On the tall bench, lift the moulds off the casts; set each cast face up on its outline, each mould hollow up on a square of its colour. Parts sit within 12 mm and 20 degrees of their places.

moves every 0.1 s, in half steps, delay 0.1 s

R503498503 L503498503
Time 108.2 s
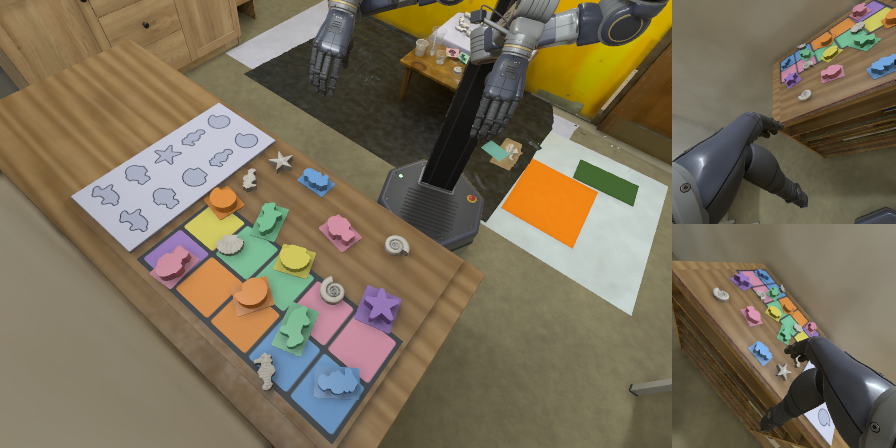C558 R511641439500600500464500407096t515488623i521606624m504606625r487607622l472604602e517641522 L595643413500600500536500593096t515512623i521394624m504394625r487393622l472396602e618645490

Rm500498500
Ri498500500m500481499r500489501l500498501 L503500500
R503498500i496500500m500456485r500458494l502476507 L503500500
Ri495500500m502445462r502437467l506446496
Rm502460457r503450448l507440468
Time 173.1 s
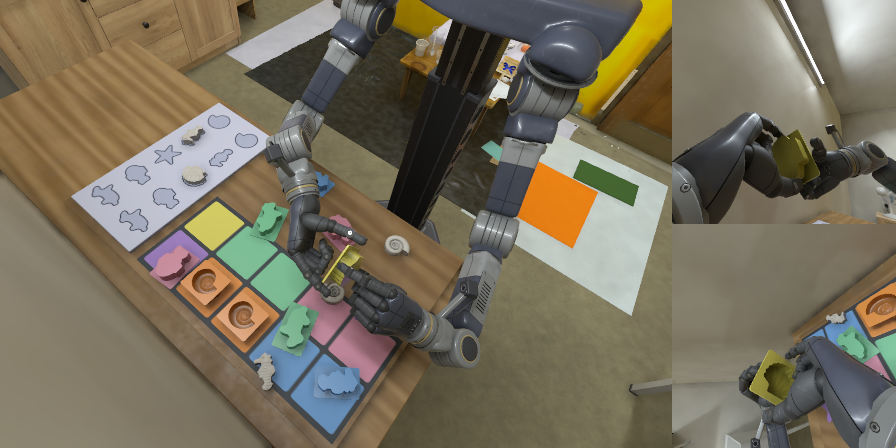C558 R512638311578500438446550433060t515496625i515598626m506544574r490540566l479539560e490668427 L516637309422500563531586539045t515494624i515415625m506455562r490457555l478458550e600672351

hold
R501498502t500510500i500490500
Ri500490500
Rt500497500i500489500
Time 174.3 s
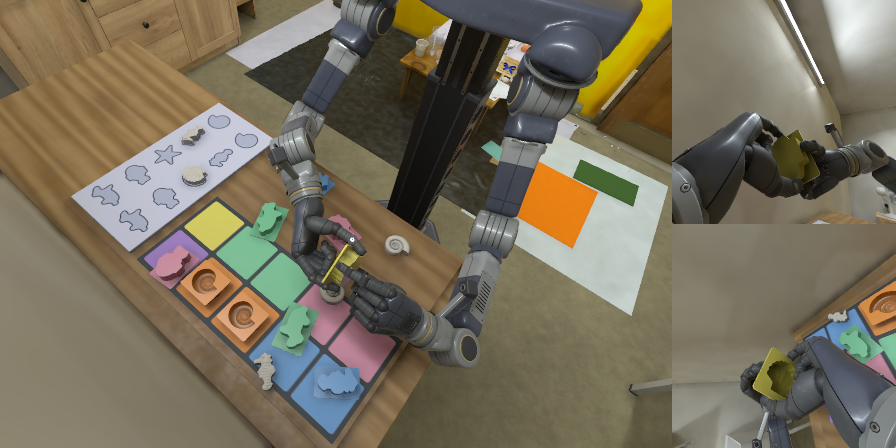C558 R513638311578500438446550433038t515510624i515582625m506544568r490540561l479540555e490668427 L515637310422500563531586539047t515496624i515413625m506455562r490457555l478458550e600672351

R497498505 L497498505t501504500i501496500
R497498505m500500497r500501498l500501498 Lt500507500i500492500m500501505r500502504l500502504
R495498507 L503500500t499505500m500502507l500501503e505494493
R495498509 L511500494t499501500m500501508r500502507l501502505
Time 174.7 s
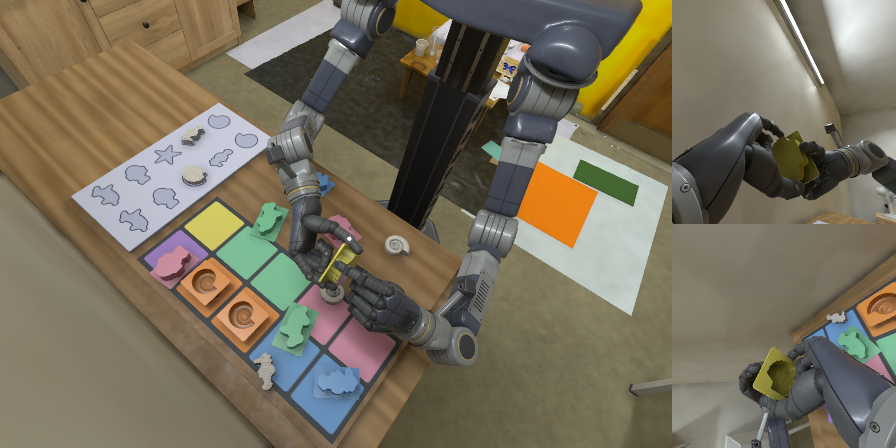C558 R512638312578500437446550433037t515511624i515582625m506544565r490540558l479540553e490668428 L515637310422500563531586539056t516502624i515407626m506456565r490458558l478459553e600672351

R492498512m500501498r500501498l500501499 L523498487m500500506r500500504l501501502
R486500514 L529498482500500497500t500499500m500500505r500500502l500500502
R478502520503498507500 L526502479498496491500r500500502l500500502
R467506526507496518500r499502499l500501499e472488510 L519508482495492484500t500496500i500504500r500501504l500501504
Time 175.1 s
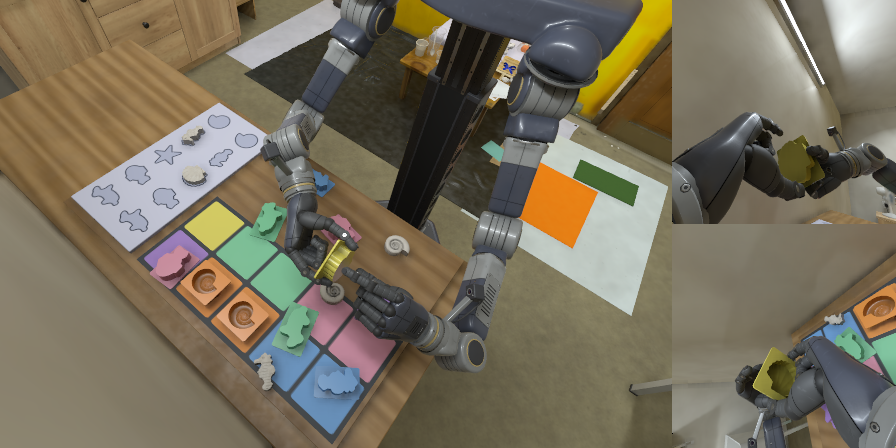C558 R509638314578501438446550433037t515511624i515582625m506545563r490541556l478541552e489668430 L519637306422501562533586539057t515502624i515405625m506456573r490459562l478460556e603671349

R460512533511492527500 L507514489493490475500
R451518537514490533500 L496518495490488469500t500496500i500504500
R443524541515490534500 L486524499491486466500i500501500
R440528543515490534500 L478528502491486466500t500496500i500505500m500500499r500500499l501500500
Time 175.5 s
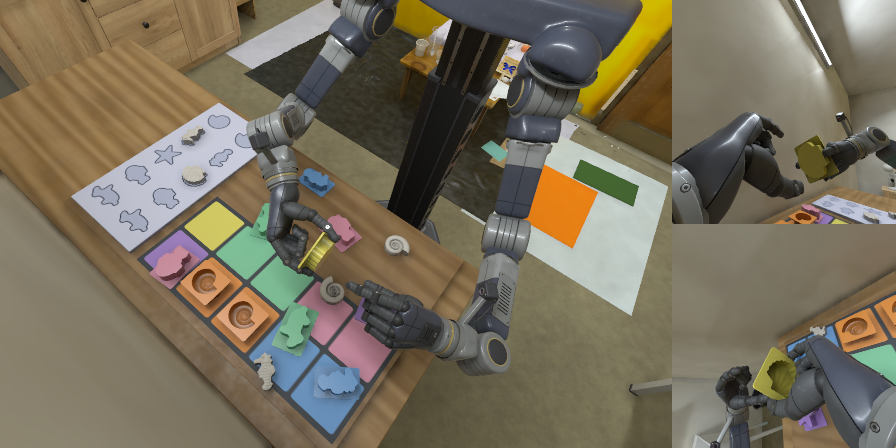C558 R499642321579523443439544434037t515511624i515582625m506545563r490543556l478542551e482665433 L520642303419520555546581538050t515498625i515409625m506457574r490460566l478461560e608671349

R440530546515490534500 L477530503491486466500t500498500i500503500m500500501r500499500
R440530546515490534500 L477530503491486466500t500496500i500504500m500500499r500500499e519494495
R440530546515490534500 L475530505491486466500t500501500i500500499m500500501r500500501e519492492
R440530543515490534500 L477530503489486468500t500500499i500499500
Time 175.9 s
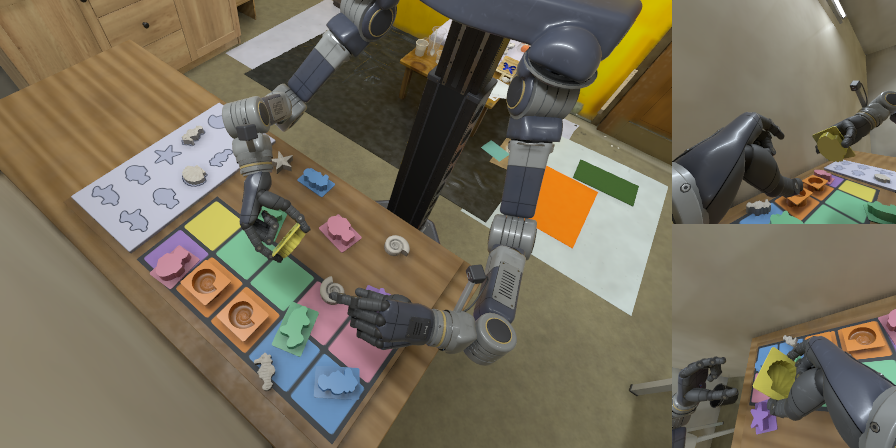C558 R486650331574549453434535433037t515511624i515582625m506545563r490543556l478542551e476661438 L515650303422544545561569538045t515494625i515413625m506457574r490460566l479461559e612671348

R440532543515490534500e472480523 L477530503489486468500t500501500
R441532545515490534500 L474528503491486466500
R441530545515492534500 L473530504491486466500
R443530544515492534500 L474532506491486466500r500500499
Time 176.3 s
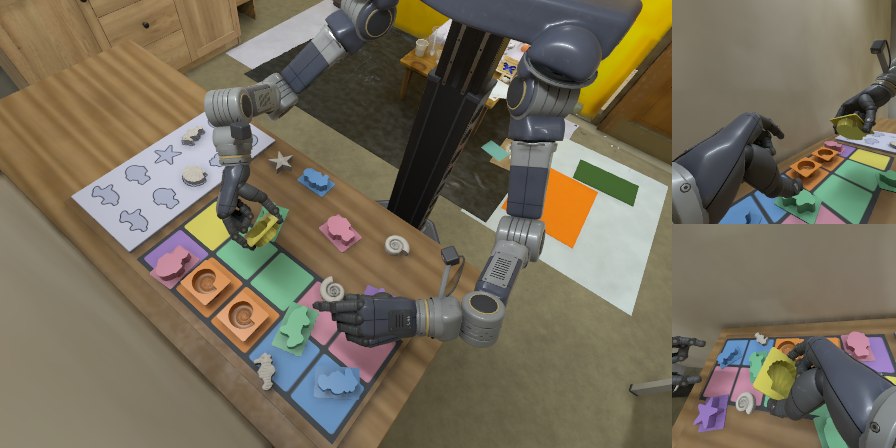C558 R472658341561571465431525432037t515511624i515582625m506545563r490543556l478542551e471658443 L509657303432565533573555541047t515495624i515411625m506457575r490460567l479461560e613668346

R443532544515490534500 L474530503491486466500t500499500
R443532544515490534500 L474530503489486468500
R443532544515490534500e486488527 L474532503488486466500
R443532544515490534500e485488530 L473532504491486466500
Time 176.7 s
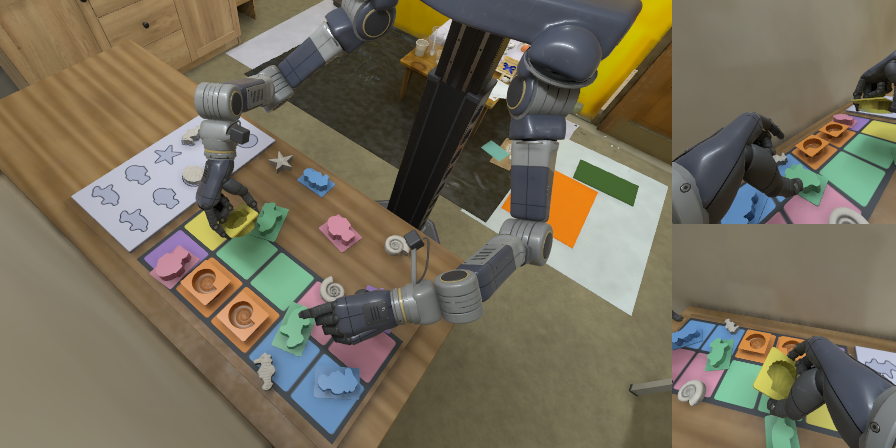C558 R458666350542588477431515429037t515511624i515582625m506545563r490543556l478542551e468657449 L504666303448583522580539546046t515495624i515411625m506457575r490460566l479461559e611663341

R443534544515490534500 L473532504491486466500
R446536544515492534500 L474534503491486466500
R452538539515492534500 L473534501491486466500
R460540533515490534500 L473532501491486466500
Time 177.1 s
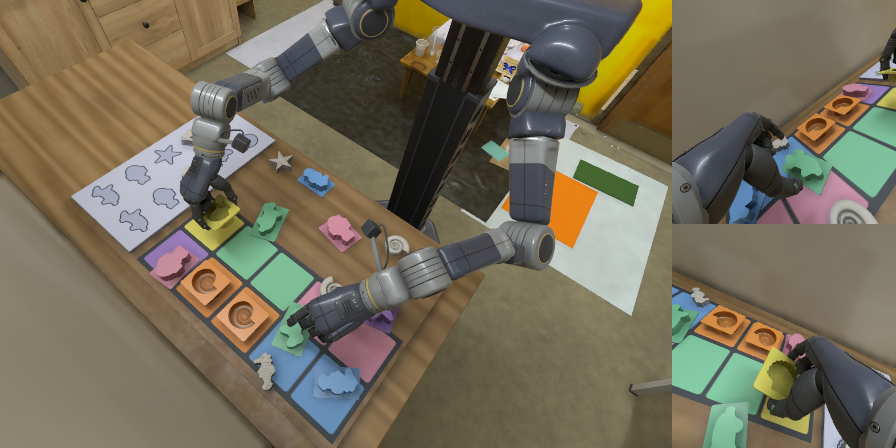C558 R445675360519598490433506426037t515511624i515582625m506545563r490543556l478542551e467657456 L498674303469594511583521552046t515495624i515411625m506457575r490460566l479461559e604657335

R469546525513492528500 L476528502491486466500
R481548518509494521500 L478526502489486468500
R490546510506496513500e509512511 L484520503490488472500e452464488
R498542504e508512507 L490512503494492479500
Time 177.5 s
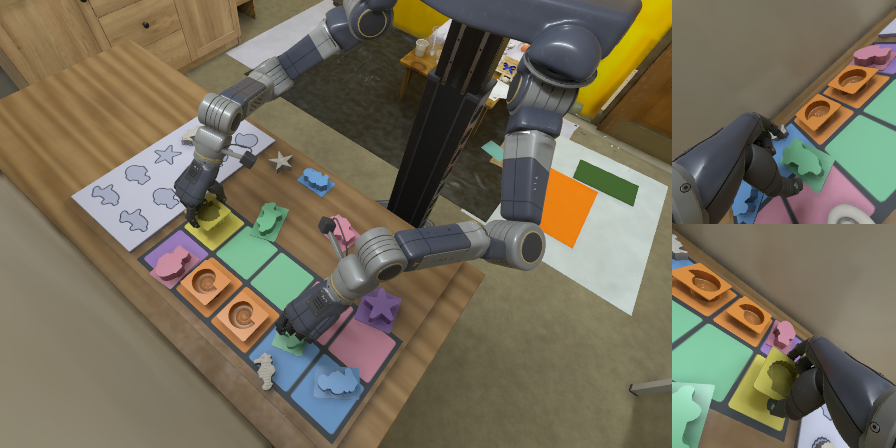C558 R438685365501600499437500422038t515511624i515582625m506545563r490543556l478542551e469660459 L494680302493600503580504560046t515495624i515411625m506457575r490460566l479461559e592649332

R501534502e510512502 L496504501497496490500
R506524501e508508501
R504514499
R503508500 L504498502500500500500
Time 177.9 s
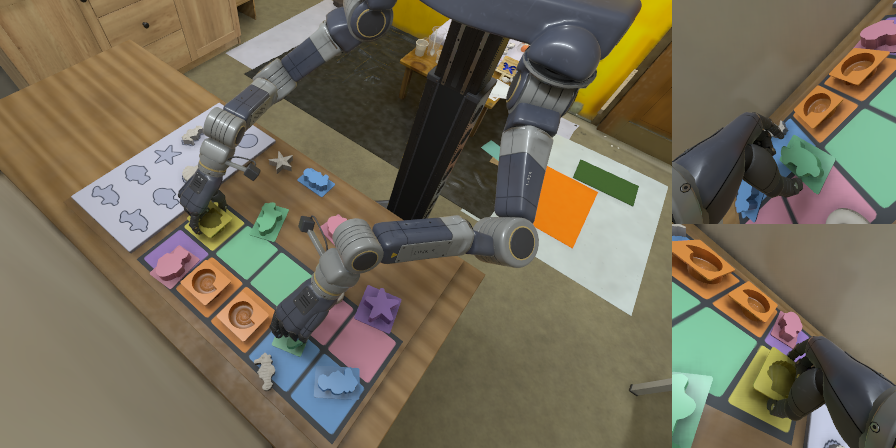C558 R437692365500600500438500422038t515511624i515582625m506545563r490543556l478542551e471662460 L493681302500600500579500562046t515495624i515411625m506457575r490460566l479461559e590647332

hold
R501500502
hold
hold
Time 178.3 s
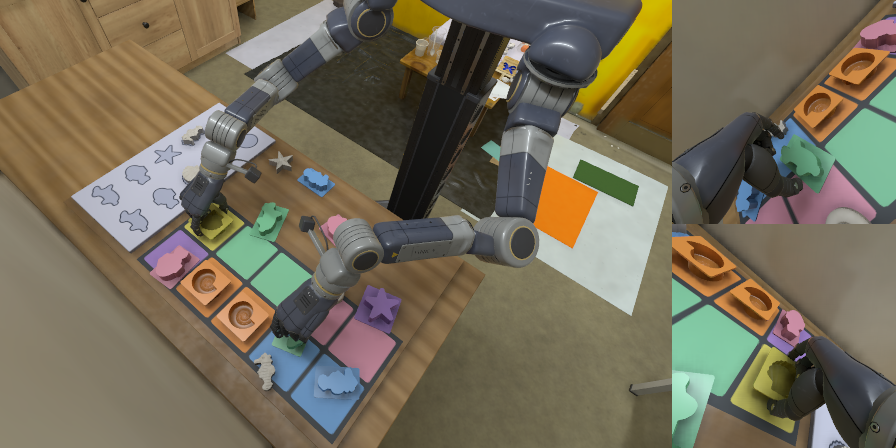C558 R437693365500600500438500422038t515511624i515582625m506545563r490543556l478542551e471662460 L493681302500600500579500562046t515495624i515411625m506457575r490460566l479461559e590647332

hold
Rt502513499
R503496500 L503500500
hold
L503500500
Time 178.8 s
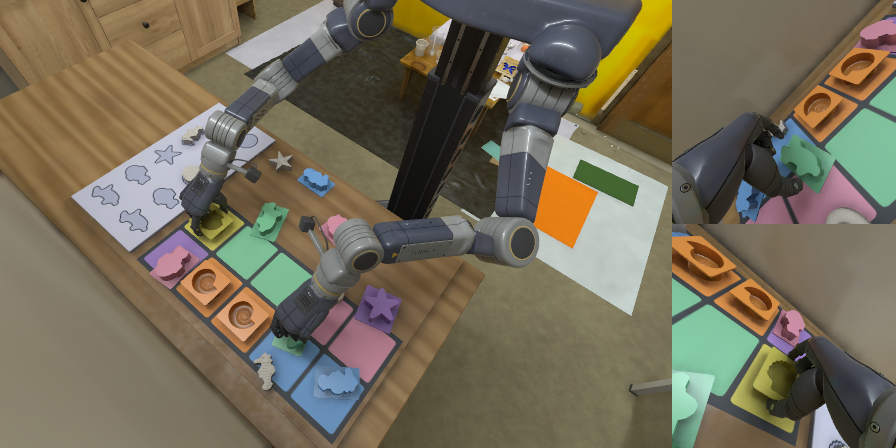C558 R438693365500600500438500422038t516510624i515582625m506545563r490543556l478542551e471662460 L493682302500600500579500562046t515495624i515411625m506457575r490460566l479461559e590647332

R503498500
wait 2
R503500500t500507500i500493500
Rt499500500i500499500
R501500502t500499500i500501500
R501500502t500498500i500503500
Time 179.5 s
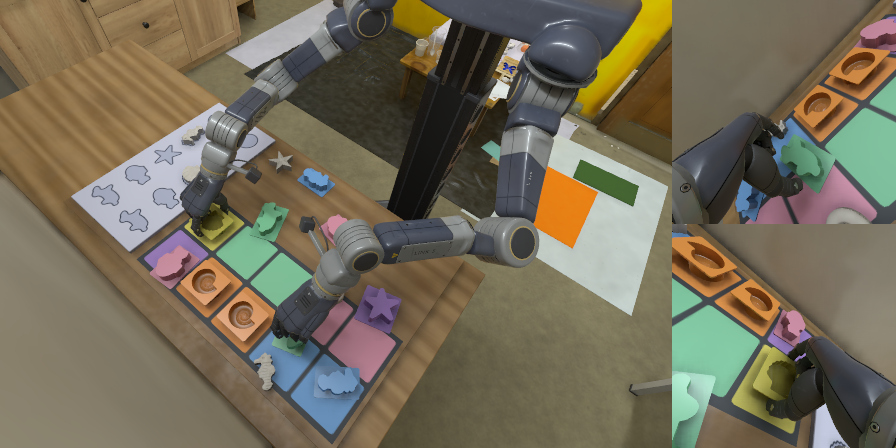C558 R438693365500600500438500422041t515508624i515584625m506545563r490543556l478542551e471662460 L493682302500600500579500562046t515495624i515411625m506457575r490460566l479461559e590647332

Rt500497500i500503500
Rt500493500i500508500m500499503r500499502l500499501
Rt500487500i500513500m500499507r501497503l501498505
Rt500490500i500510500m500499508r500498506l500499503
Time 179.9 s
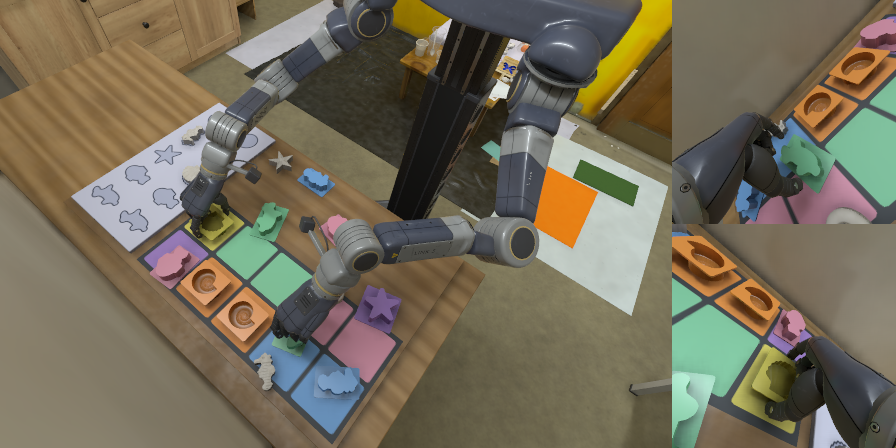C558 R438693365500600500438500422053t516501624i515593626m506544566r490541558l478541553e471662460 L493682302500600500579500562046t515495624i515411625m506457575r490460566l479461559e590647332

Rt500495500m500500506r500499504l501498505
Rm500500505l501499504 L503500500
Rr500500502 L503510500
Rr500500502 L503522500
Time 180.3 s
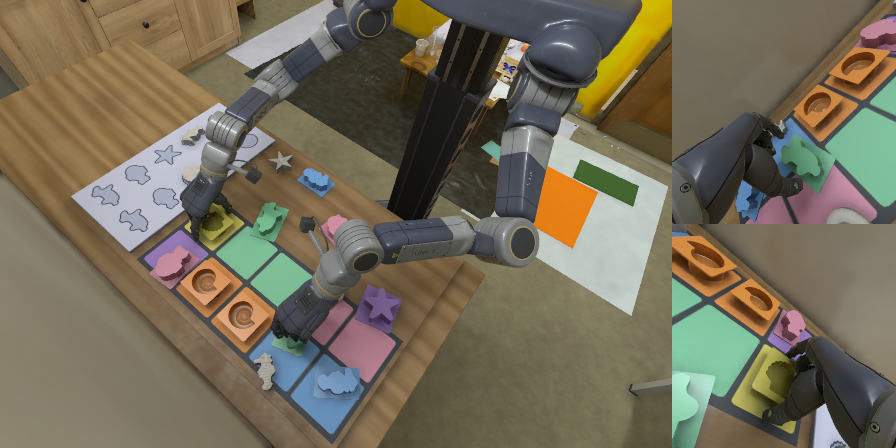C558 R438693365500600500438500422060t515496624i515598625m506543573r490540562l479539558e471662460 L493682302500600500579500562046t515495624i515411625m506457575r490460566l479461559e590648332

Rr500500502l500500502 L501534502
Rr500500502 L501538502
Rr500500502 L501532502
Rr500500502 L501522502t500496500i500504500
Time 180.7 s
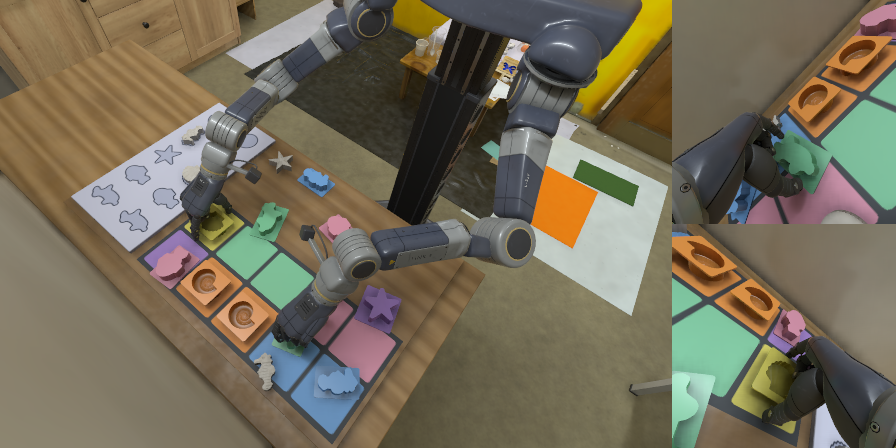C558 R438693365500600500438500422060t515496624i515598625m506543574r490540565l478539560e471662460 L493690302500600501579500562046t515495624i515411625m506457575r490460566l479461559e590651334

L501512502t500489500i500512500
Lt500489500
Lt500490500i500511500
Lt500501500i500502500
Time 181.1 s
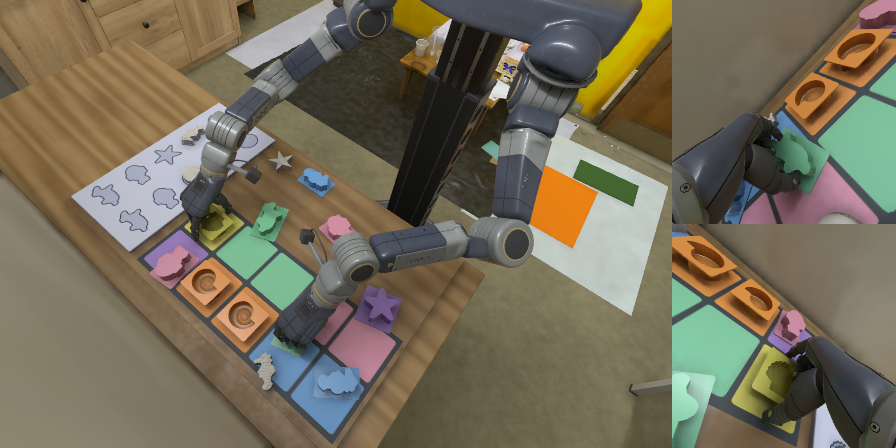C558 R438693365500600500438500422060t515496624i515598625m506543574r490540566l478539560e471662460 L493692302500600500579500562033t515487625i515421626m506457575r490460566l479461559e590652334

Lt500495499i501507499m500500498r500500499l500499499
Lt501489498i502512498m500500497r500500497l500500497
Lt501486498i501513498m500500497
Lt501484498i501515498m500500497r500500497l501500497
R501496502 Lt501484498m500500497r500500497
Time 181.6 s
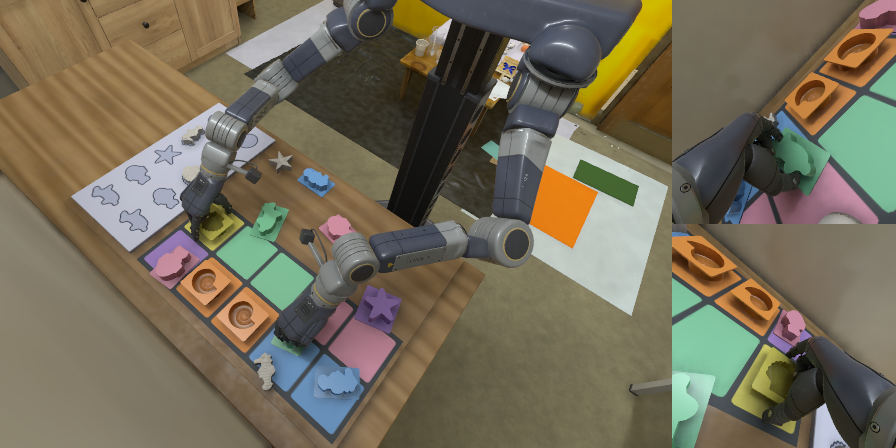C558 R438693365500600500438500422060t515496624i515598625m506543574r490540566l478539560e471662460 L493692302500600500579500562032t515486624i515423625m506456571r490460563l479461556e590652334

R501490502 L503490500m500500497r500500497l501499498
R501480502 L503480500m500500497r500500497l500500498
R503466500 L501464502
R504454499500502497500 L503450503498500501500m500500497r500499497l500500498
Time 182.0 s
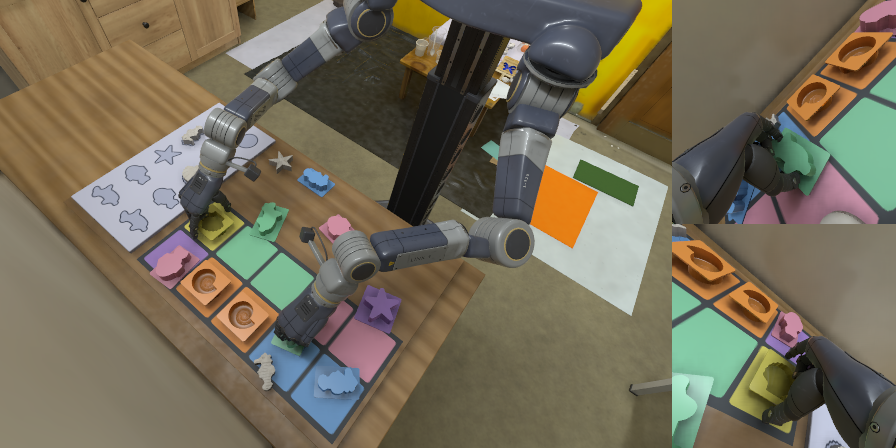C558 R437689365500600500438500422060t515496624i515598625m506543574r490540566l478539560e470661460 L493688302500600500579500562032t515486624i515423625m506456567r491460559l479461554e590650334

R509448495501504492500 L507444502499500508500e511486488
R517448489502508483500t500501500i500498500 L511446501504502517500m500500497l500499498e526498491
R526450479504512473500t500506501i500495501r500500499l500500499 L517450502507504528500r499499499e541516500
R534454469506514467500t500503500i500498500r500500501l501500500 L524454504509504534500
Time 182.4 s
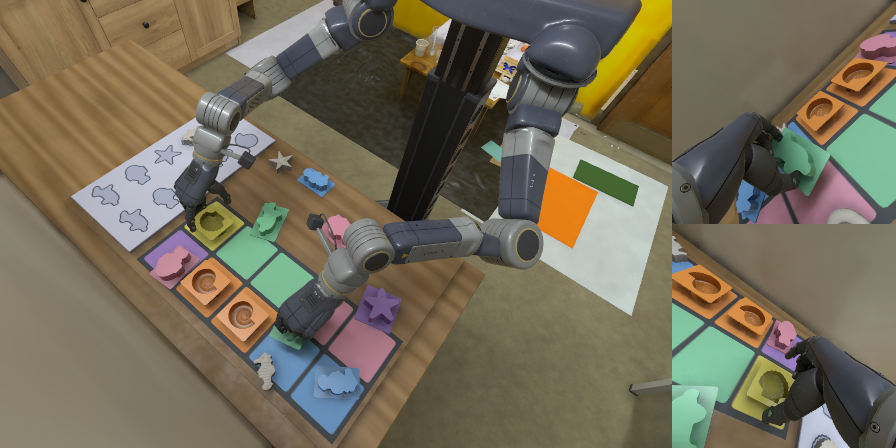C558 R441679363512599501434509426057t516497625i515596626m506543574r490540566l478539560e466655454 L494676303488599502579508561032t515486624i515423625m506456564r490459557l479460552e596650332

R544460462506516467500t500505501i500495501r500500499l501500499 L527460504509502536500m500499499r499499499l500499499
R550464460506516467500t500498500i500502500r500500501l501500500 L526464507507502538500
R553464460506516467500t500498500i500501500 L526466507506504536500
R553464460506516467500t499498499i500502499e500466443 L528466506508504535500m500499499r500499499l500499500
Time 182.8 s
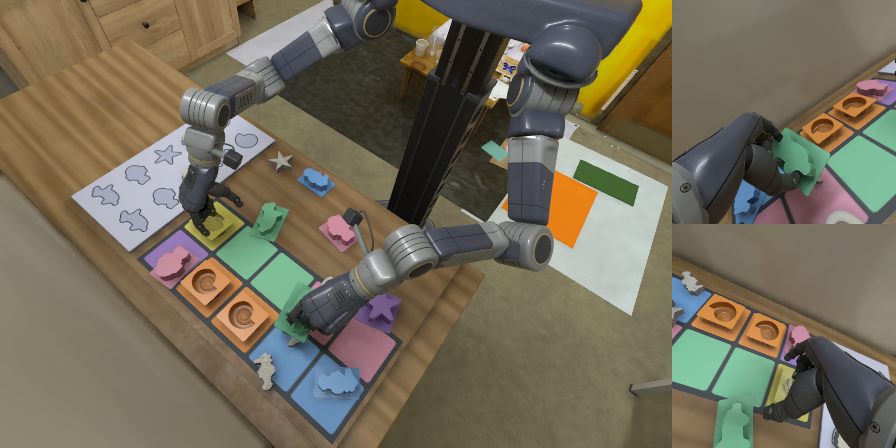C558 R452670354538593503430530435056t515499625i515595626m506543574r490540566l479539559e465648440 L499668304461592508575527560032t515486624i515423625m506455563r490458556l478459551e607660337

R550466460505516465500e503466446 L528466506509504536500
R550466460505514465500 L526466507509502536500
R553466460505514465500 L525468508508502535500
R553468460506516467500 L525468508508504535500
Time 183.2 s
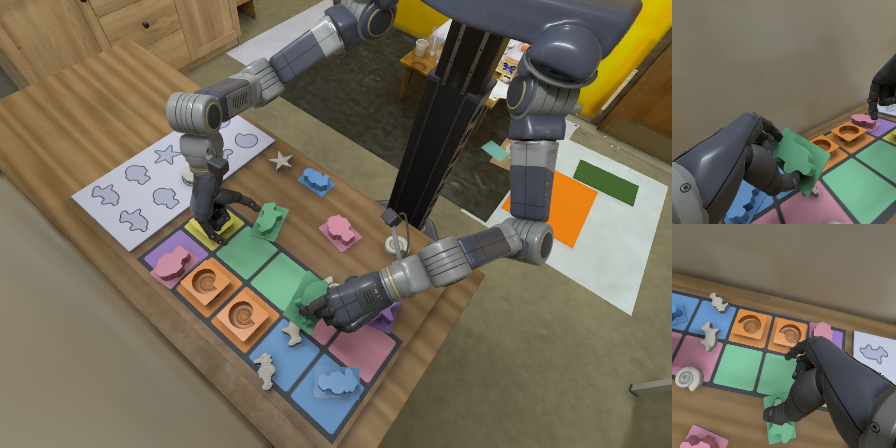C558 R464662344561579501434551445056t515498624i515595625m506543574r490540566l479539559e466641429 L503660305438577515567542561033t515486624i515423625m506455562r490457556l478458551e614668346

R551468461506516467500 L523468507507504538500
R551468461505516465500 L523468507507504538500
R551468461505516465500 L526468507508504535500e511524535
R551468461505516468500 L525468508508504535500e505522535
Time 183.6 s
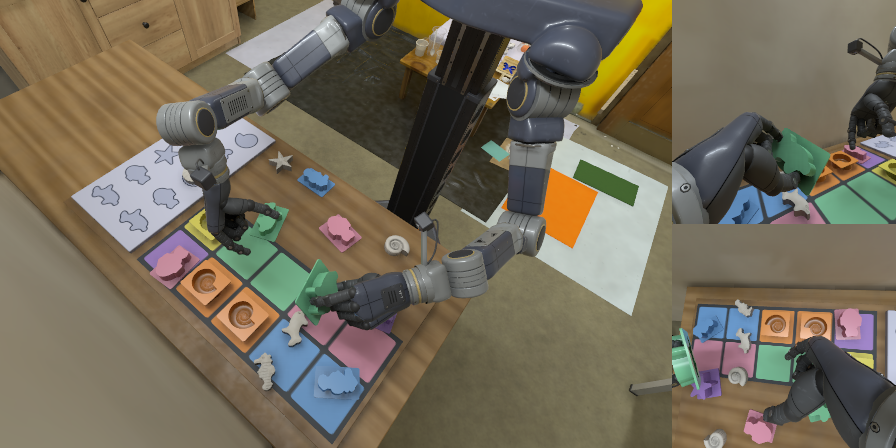C558 R476655335579561496444570455056t515498624i515595625m506543574r490540566l479539559e471637419 L508653306420557520556556562033t515486624i515423625m506455562r490457556l478458551e617675355

R552468463505516468500 L522470508507504538500e497524538
R554468462505516465500 L523470507507502538500
R554468462505516465500 L522468508509504536500
R554468462506516467500 L520468509509504536500
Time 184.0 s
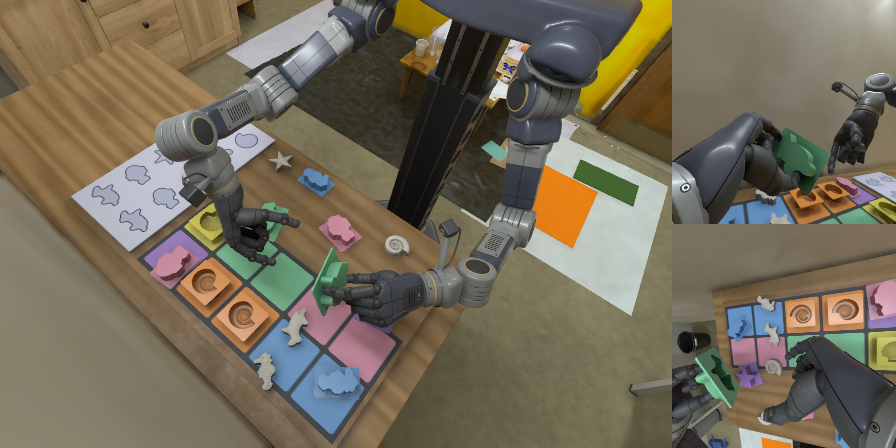C558 R488647326591539488459584464056t515498624i515595625m506543574r490540566l479539559e476634411 L512645307408532525540565564033t515486624i515423625m506455562r490457556l478458551e616680363

R552468463506516467500 L519474508508504535500
R554470464505516465500 L516478507508504535500
R549474468505516465500 L513482507507504531500
R543478473505514468500e516502487 L508488507505502525500
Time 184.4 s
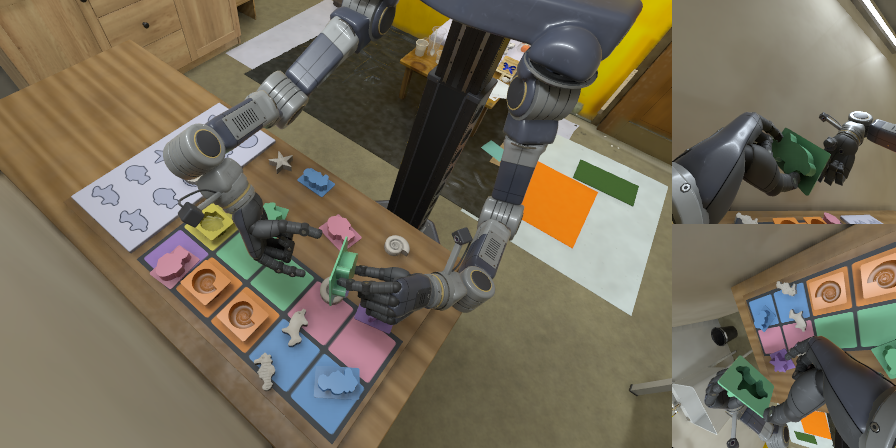C558 R499640317596515478479594472056t515498624i515595625m506543574r490540566l479539559e482634406 L516639309404506528525570567033t515486624i515423625m506455562r490457556l478458551e612683370

R530482480503512472500 L504494505
R521488488502510477500 L501496504501500504500
R512492496503506487500
hold
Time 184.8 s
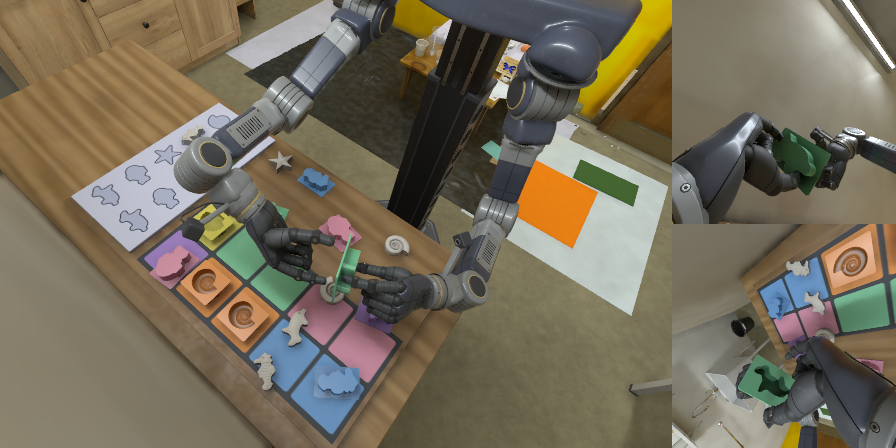C558 R504637313596500471493597476056t515498624i515595625m506543574r490540566l479539559e483635405 L516638309404500528520570568033t515486624i515423625m506455562r490457556l478458551e611683371

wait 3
R501500504
R499500506 L498498504
R499500506
R499500506
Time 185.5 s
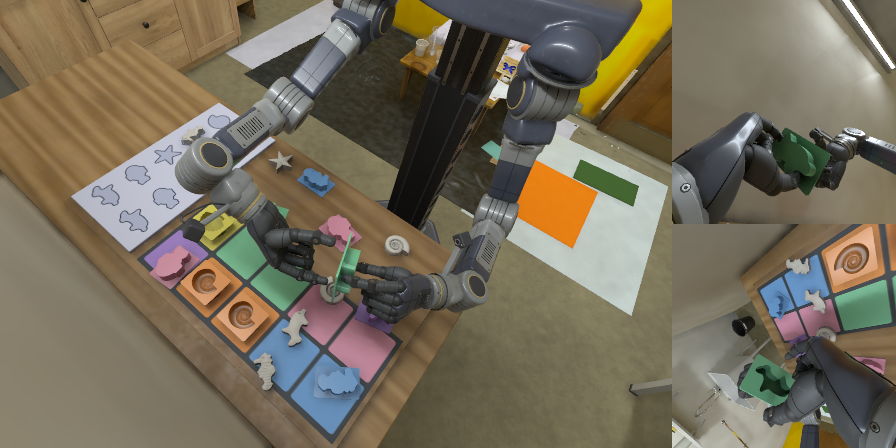C558 R504637313596500471493597476056t515498624i515595625m506543574r490540566l479539559e483636405 L516638309404500528520570568033t515486624i515423625m506455562r490457556l478458551e611683371

hold
hold
R510498500497500500500
R520496496
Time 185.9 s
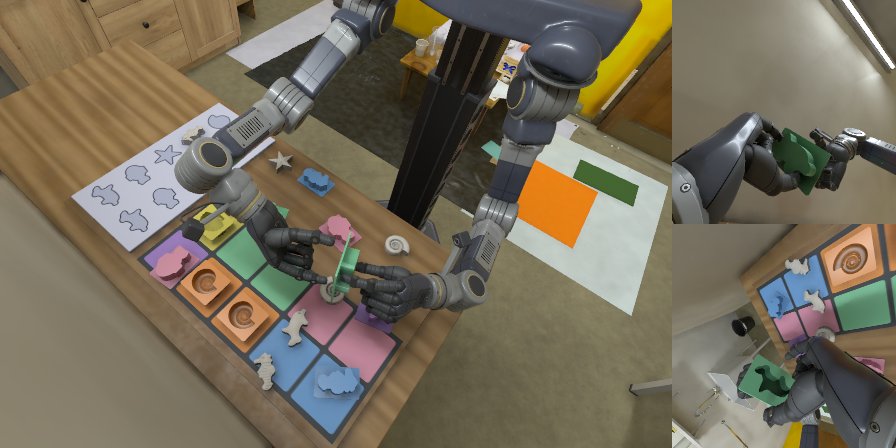C558 R504637313596500471493597476056t515498624i515595625m506543574r490540566l479539559e484636405 L516638309404500528520570568033t515486624i515423625m506455562r490457556l478458551e611683371

R530498496
R533498494500498500500
R529498495
R519498498t500505500i500495500
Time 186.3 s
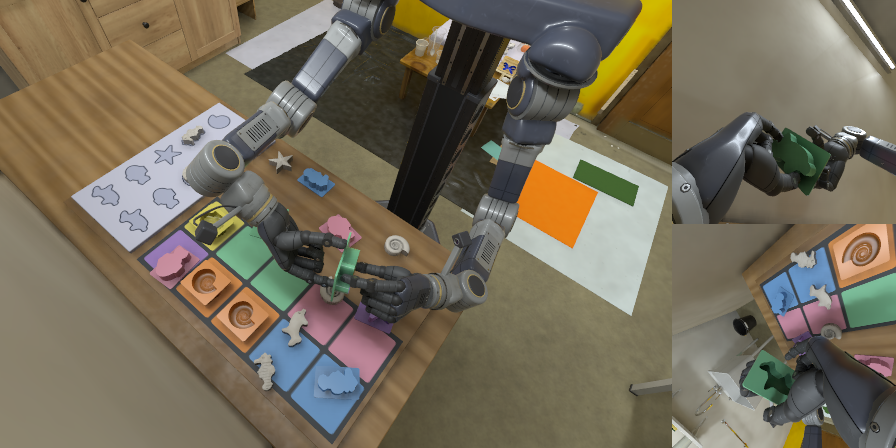C558 R510637311596500472493597475056t515498624i515595625m506543574r490540566l479539559e486637404 L516638309404500528520570568033t515486624i515423625m506455562r490457556l478458551e611683371

R511500501t500513500i500487500
Rt500513500i500488500
Rt500512500i500488500
Rt500511500
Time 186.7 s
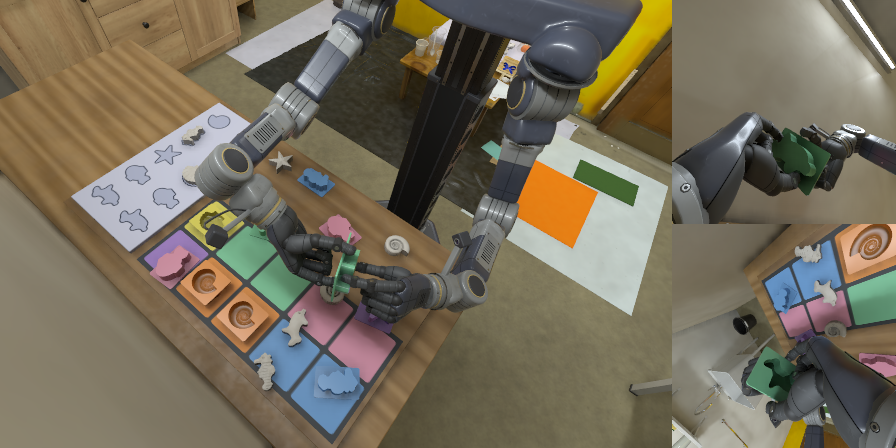C558 R512637311596500472493597475039t515510624i515584625m506543574r490540566l479539559e486638404 L516638309404500528520570568033t515486624i515423625m506455562r490457556l478458551e611683371

Rt500503500i500496500r500500499
Rt501508500i501490500m500500497r500500497l500500498
Rt501513499i501485499
Rm500500497r500500497l500500497
Rt501516498i501485498m500500497r500500497 Lt501488499i501511498
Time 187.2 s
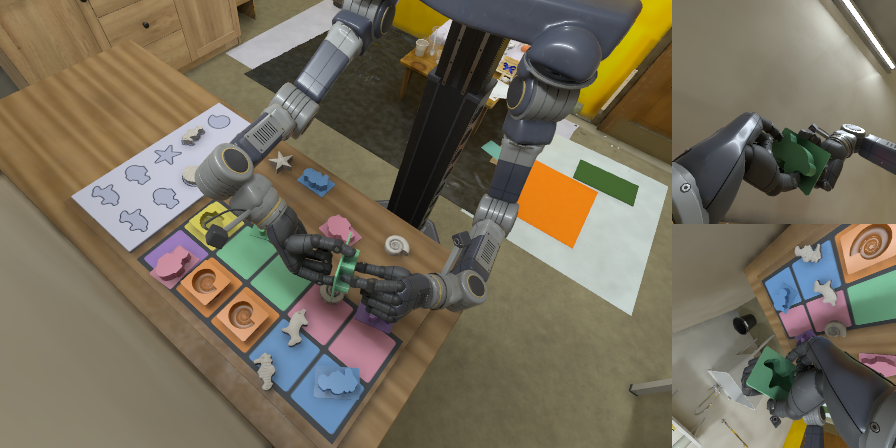C558 R512637311596500472493597475036t515511624i515581626m506543571r490540563l479539557e486638404 L516638309404500528520570568033t515486624i515423625m506455562r490457556l478458551e611683371

Rm500500497r500500497l501500498 L500498503t500496500i500504500
R498498504m500500497r500500497l501501498 L498498504t500501500i500499500
R495498504 L498498504t500502500i500498500
R494498505t501514499i501488499m500500497r500500497l500500498 L498498504t500503500i500497500
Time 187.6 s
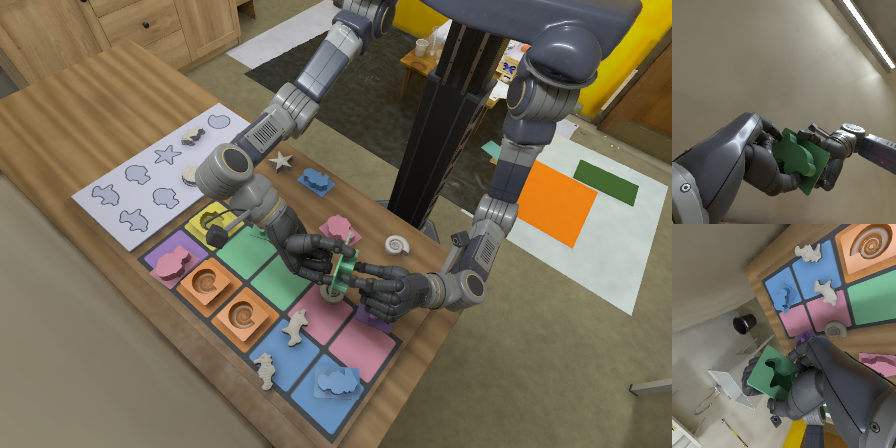C558 R512637311596500472493597475034t515512624i515579625m506544567r490540560l479540554e486638404 L515638309404500528520570568036t514488624i514421625m506455562r490457556l478458551e611683371

R494498505 L497498505t500504500i500496500
R495498507m500500497r500501498l500500498 Lt501507500i501492500m500501505r500500503l501502503
R495498507 L504498502t501504500m500502507r500501503l500501503
R494498505 L512498498m500502507r500502507l501502505
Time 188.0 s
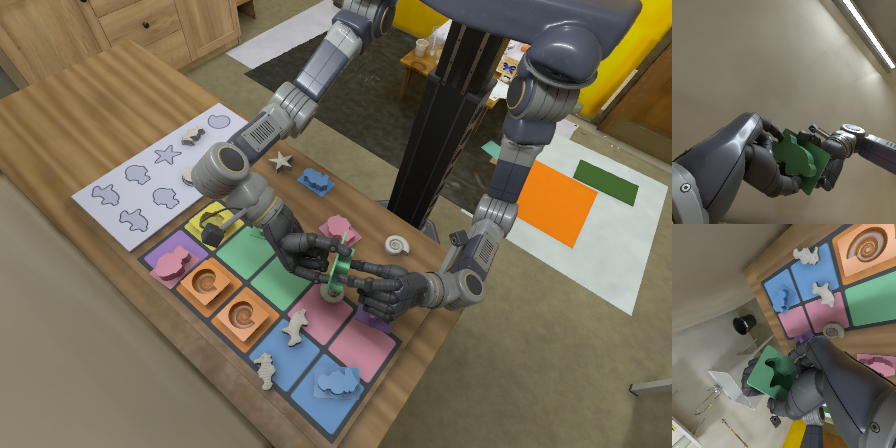C558 R511637312596500472493597475034t515512624i515579625m506544564r491541558l479540552e486638404 L515638309404500528520570568045t515494624i515413626m506456567r490458558l478459553e611683371

R489498506m500501499r499501499l500501499 L525498495m500500506r500501503l500501503
R483498508498500501500 L536500491m500500505r500500502
R480502511498496510500 L550500483r500500502l500500502
R479506512497492518500r500501499l500501499 L560498472r500499503
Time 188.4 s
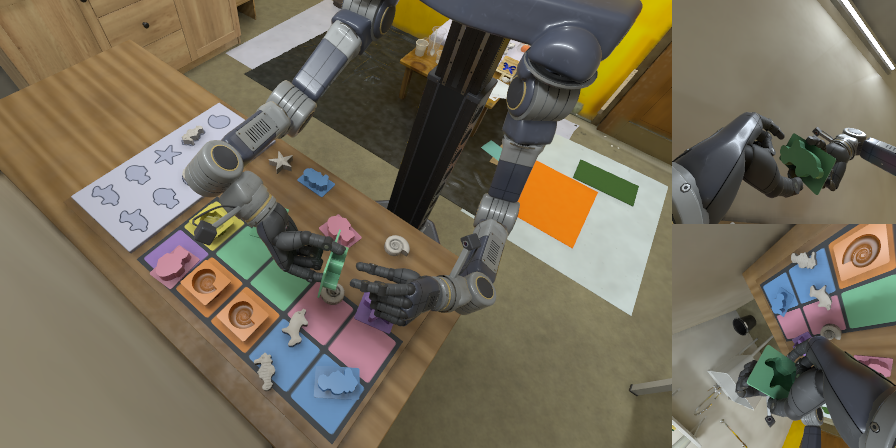C558 R507637313596502473491596474034t515512624i515579625m506544563r490542557l478541551e485636405 L523638307404500528520570568045t515494624i515412625m506457574r490459562l478460556e613684372

R480512511496488527500 L568498460r500500502e520490476
R482518512494486531500 L572498452r500500502l501500502
R483522514494486533500 L558498458
R483526517495484535500 L538498474
